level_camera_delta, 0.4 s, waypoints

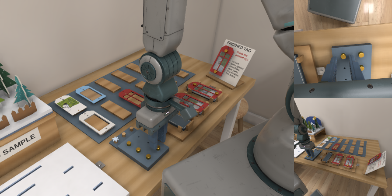R 30 458 450, 1 100 0, -66 1 -76, 24. Base. Camera 496, 0 58 82, 100 -1 0

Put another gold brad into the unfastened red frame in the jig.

R500514500499499501500 B500500500
